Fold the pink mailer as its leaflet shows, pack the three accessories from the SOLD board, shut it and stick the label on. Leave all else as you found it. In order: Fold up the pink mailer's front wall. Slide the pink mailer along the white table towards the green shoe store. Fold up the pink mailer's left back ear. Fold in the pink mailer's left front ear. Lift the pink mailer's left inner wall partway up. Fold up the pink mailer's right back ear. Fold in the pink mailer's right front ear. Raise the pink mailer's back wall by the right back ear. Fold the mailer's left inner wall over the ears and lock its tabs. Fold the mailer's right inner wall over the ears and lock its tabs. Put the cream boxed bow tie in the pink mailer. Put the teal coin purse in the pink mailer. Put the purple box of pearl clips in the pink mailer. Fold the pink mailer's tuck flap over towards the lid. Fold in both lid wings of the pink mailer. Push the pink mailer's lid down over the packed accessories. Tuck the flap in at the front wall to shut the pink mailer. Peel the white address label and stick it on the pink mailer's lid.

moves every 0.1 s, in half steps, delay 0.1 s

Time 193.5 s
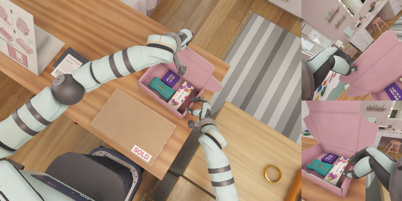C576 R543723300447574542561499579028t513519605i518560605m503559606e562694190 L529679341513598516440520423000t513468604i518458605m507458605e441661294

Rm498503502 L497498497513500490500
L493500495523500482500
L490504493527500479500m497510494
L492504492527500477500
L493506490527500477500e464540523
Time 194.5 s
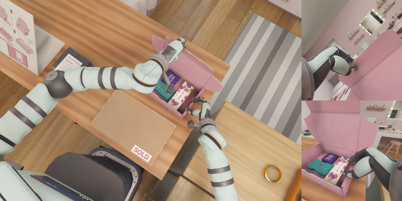C576 R542724300447574542561499579028t513519605i518560605m503561605e562695190 L527680339542573554456568442000t514467603i518457605m507457605e425683305

L499524497529502478500
Rm498502502 L499528497529500480500
L497534497529500480500
Rm498502502 L495540496529500480500e490538489
Rm498502502 L496544494526500481500e495536487
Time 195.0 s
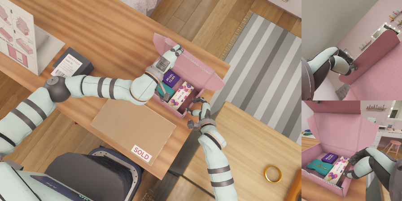C576 R543724300447574542561499579028t513519605i518560605m503560605e561695190 L526685338554546570472589463000t513466603i518457606m505456605e421694303

L496546494523500482500e499536482
L497546497520500485500e502534481
L497544497517500486500e506528481
L497544497514500489500
L497540497510500493500t503478490i498515493m499509495
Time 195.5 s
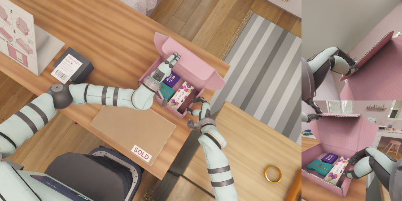C576 R543724300447574542561499579028t513519605i518560605m503560605e562695190 L525694336560521577488598483000t513468604i518458605m505456605e421702299

L498520495499500502500t501492498i499506498m499504499
L496496494487500510500t500501500i500502499m500503499
Rm498501502 L493478495483500514500t500501500i500501499m501502499
L494470493483500514500t500501500i500501499m501501499
L494468493484500512500t500502499i500499499m501499499
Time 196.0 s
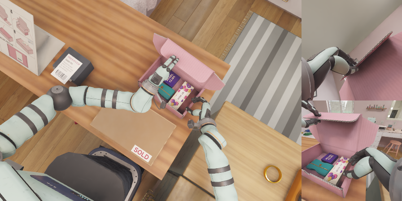C576 R543724301447574542561499579027t513519605i518560605m503559605e562694190 L523694334559527576484596479003t514470604i518454606m505454606e418702301

L492466492484500512500t500506500i500493500m501494500
L487464490481500514500t500511500i500486499m500487500e491480516
Rm498503502 L479462489478502515500i500483499m499487500
L460464487475508513500t499506500i499490499
L440470487472514509500i500497500m499497500
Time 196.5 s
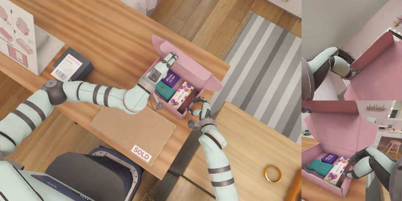C576 R543724300447574542561499579028t513519605i518560605m503559605e562694190 L519685331556547568471588462026t513480604i518440605m505442605e413698305

Rm498504502 L438484501469518506500
L444496517468518503500m499500500e433484529
L450504528470518500500e430478526
L452508534468518499500e429476521
L453508536468518499500e430474520
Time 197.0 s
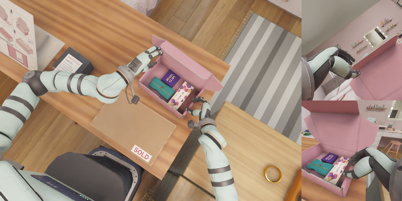C576 R543724300447574542561499579028t513519605i518560605m503560605e561694190 L504684333563566541460573445029t513481604i518440605m504440605e394694312

L453510536468518499500e432470516
L457510538468516499500e438466512
L462512538466514498500e448462510
Rm499504502 L469514537466512498500
R498508499 L478514536466508498500
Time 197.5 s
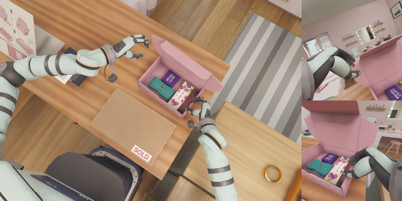C576 R543724300447574542561499579028t513519605i518560605m503560605e562694190 L493688342568573509451554431029t512481604i518440605m503440605e379685316

R498492499 L485514535463504499500
R502474496498502504500 L489516535463502499500
R518460493500508511500m499502500 L494516534463500499500
R535458485499512517500m501498499 L497516531464498502500
R546462479499514523500m501497498 L501516529464496502500
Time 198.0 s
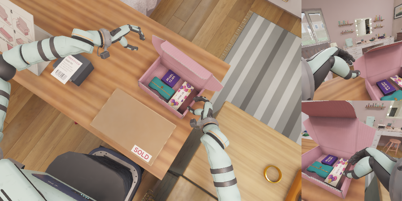C576 R545719300446572542563502578030t513519605i518560605m502563607e563691189 L490692351569571484450531419029t512481604i518440605m503440605e377679317

R553468479500516526500 L503518528464496502500
R555472480500518526500 L507518529464494502500
R556472483500518526500m500499500 L509520530464492502500
R561470496500516526500 L509520530464492502500
R562466512499514522500 L509520530466494503500
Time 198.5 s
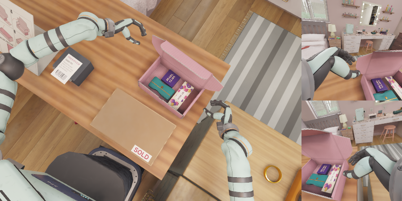C576 R561710295436557552572521566028t513519605i518560605m503560605e564683183 L492698360569561462454497411029t512481604i518440605m503440605e388678317

R554468532499510513500 L508520527469494502500
R539472545 L505516524473494501500
R523480536 L502510516482496501500
R511488520 L499502506491496500500
R501492507 L496498498496498500500
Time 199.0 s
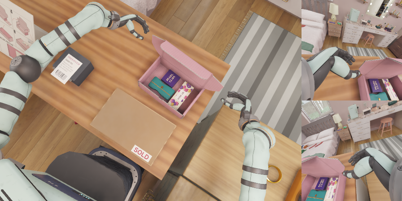C576 R573703303434552555574528562028t513519605i518560605m503560605e565684193 L494703366570552451458475413029t512481604i518440605m503440605e399679316

hold
R497498497500500500500
hold
hold
hold
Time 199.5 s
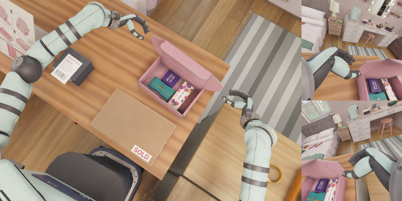C576 R573703304435552555574528562028t513519605i518560605m503560605e564684194 L494703366570551450458473413029t512481604i518440605m503440605e399679316

hold
hold
R496496498
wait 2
R487496510 L511498490
R477496523 L525498483502500501500
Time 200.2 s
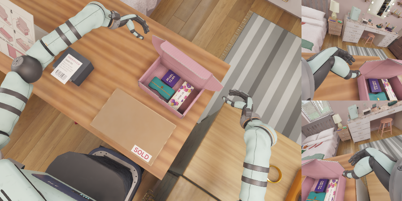C576 R572703305435552555574528562028t513519605i518560605m503560605e564684195 L496703365570551450458473413029t512481604i518440605m503440605e400679316

R475496526 L530496481
R475496526 L530494482
R474496524 L529496480
R475496522 L526498481
R483496514 L515496487
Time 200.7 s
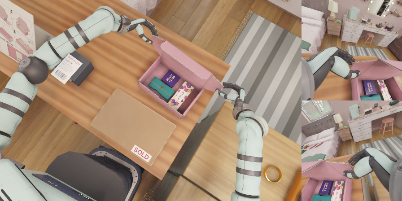C576 R567703312435552555574528562028t513519605i518560605m503560605e564684200 L504703361570552451458473413029t512481604i518440605m503440605e405678315

L502496495
hold
Rt500504500i500498500m500497500 Lt500498500i500502500m500503500
Rt500506500i500496500m500495500 Lt500496500i500504500m500505500
Rt500506500i500496500m500495500 Lm500505500
Rt500506500i500496500m500495500 Lt500496500i500504500m500505500
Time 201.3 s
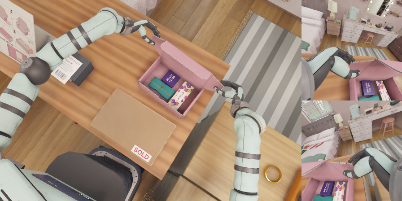C576 R566703313435552555574528562023t513522605i518558605m503557605e563685202 L505703360570552451458473413025t513480604i518441605m503442605e407678314

Rt500506500i500496500m500495500 Lt500497500i500504500m500505500
Rt500506499i500496500m500495500 Lt500497500i500504500m500505500
Rt500506499i500495500m500495500 Lt500497500i500504500m500505500
Rt500505500i500495500m500495500 Lt500497500i500504500m500505500
Ri500495500m500495500 Lt500496500i500504500m500506500
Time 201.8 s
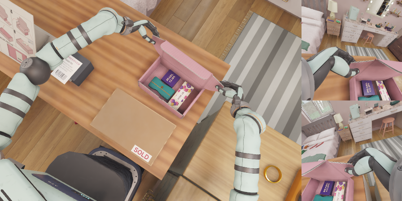C576 R566703313435552555574528562008t513530604i518552605m503550605e563685202 L505703360570552451458473413014t513475604i518447605m503449606e407678314

Rt500498500i500495500m500499500 Lt500496500i500504500m500500499
Ri500495500m500500499 Lt500496500i500504500
Ri500495500 Lt500496500i500505500
Rt500506499i500498499m500497499 Lt500496500i500505500m500499500
Rt501514496i499494497m500494498 Lt500501500i500505500
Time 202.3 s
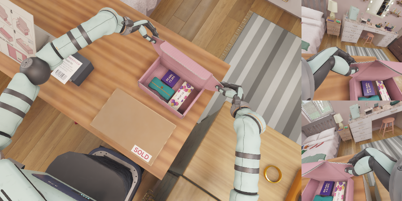C576 R566703313435552555574528562005t513529605i518545606m503549605e563685202 L505703360570552451458473413005t513470604i518453605m503451605e407678314

Rt502521492i499491495m501492497 Lt500496499i499502499m500501500
Rm501492496 Lt501489496i499505497m500503499
Rt503519492i500491495m501491496 Lt502482493i499509495m500505498
Rt503520492i500489495 Li499510495m500505498
Rm500491496 Li499511495m500507497
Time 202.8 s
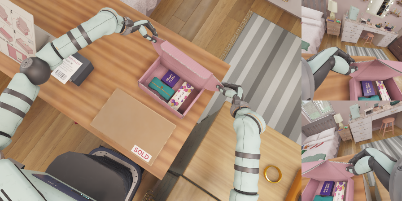C576 R566703314435552555574527562000t512533604i517543604m504547605e563685202 L505703360570552451458473413000t513467604i518457605m503451605e407678314

Rt503519491i498490495 Lt502484493
hold
Lt502483493
hold
R495496496500504500500 L495494496499496502500t503482492i497511495m501507497
R489496491497516497500 L491494490502484505500
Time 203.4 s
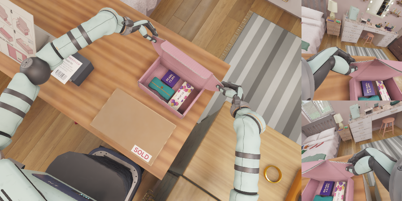C576 R566703314435552555574527562000t513534604i520542604m504547605e563685202 L505703360570552451458473413000t513466604i519458604m503452605e407678314

R480494485494528493500 L487494479506472507500
R473494482492534492500 L484496471506466507500e456456516
R470496485492534492500t504519492i497491496m500490495 L488498468506464507500e472454509
R468496488494534493500 L493498466506466507500
R463496490495536491500 L499500462506466507500
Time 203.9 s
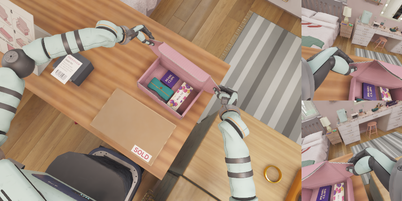C576 R562703310456559568590525537000t512534604i518542604m504548606e565680197 L503702355577559475487476404000t510466603i514457605m503452605e395668318

R458500492495536491500 L503502458506466507500i502513494
R454502495497534492500 L507504455507466505500
R452506499498532490500 L509506454509466504500
R450510500500530489500i499488494e473556556 L509508454510468502500i498512494e541524492
R450514500502528490500i499489495m500493496e443622560 L512512453511472500500t500482492m500503498e541564485
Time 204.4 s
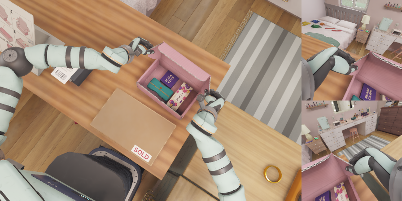C576 R552703308486563577599516505000t514534604i517544605m504545605e562687207 L502703346578563506520484403000t516466604i520455605m504455604e400669317

R455518498502526490500e414654556 L512516453511476500500e541620472
R462526492504520491500t501520491m500493497e418628534 L506524457510482498500e533640460
R466534487508512492500e435588509 L499530462509488495500e519622456
R471538485509504495500e455562487 L497534468508494492500e503590462
R478540486507498494500e470546474 L497538472508500492500e491566472
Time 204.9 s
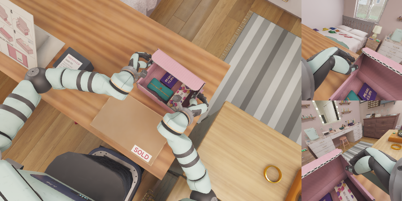C576 R544707304509557581599506485000t514534604i516547605m503546605e544716212 L501708337576558529539494408000t516465603i520451606m503454604e405698308

R483544488507496494500e479538469 L496542479509504495500e484556476
R485546489509496495500e481534463 L495544482507504494500e480550476
R488544488509496495500e482530462 L494544484507504494500e480544476
R490540489506496496500e483524464 L493540486507504494500e479538478
R492526494503496499500e490514478 L497528492e487524485
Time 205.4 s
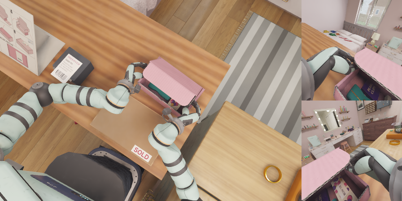C576 R541716300513549586599500485000t514535604i516548605m503546605e540724204 L498716333580549534539500408000t515465603i521451606m503454604e400709303

R496514500
hold
R497506503
Rt501514495i500488496m501494497
Rt500505499i500496499m500498499 Lt501486494i496515494m500503499
Rt500499500i500501500m500501500 Lt501487495i496514495
Ri500501500 Lt501488495m500502499
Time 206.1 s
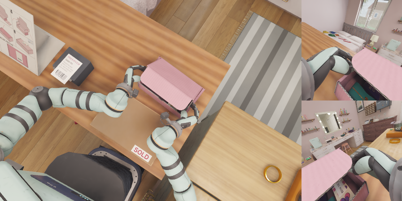C576 R540718299514547587599499485001t513533604i516548606m503547606e538726201 L497718332581546535539502408000t515466603i520451606m503454604e399713301

Rt500499500i500501500m500502500 Lt501489496i498513496
Rt500498500i500502500m500503500 Li498512496
Rt500494500i500505499m500508500 Lt501490496m500501500
Rt500489500i500508499m500510500
Rt500491500i501508499m500507500
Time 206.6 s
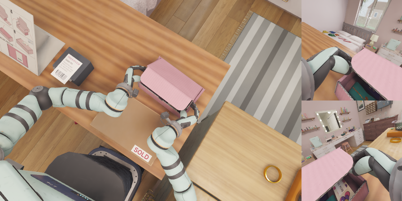C576 R540719299512547587599500486011t513529604i516553605m503552606e538726201 L497719332581547535539501408001t515466603i518452606m503454604e399713301

Ri501505500 Li500511496
Rt499498500i501500500m501500500
Lt501490497
R498496495
R496486479e490512489
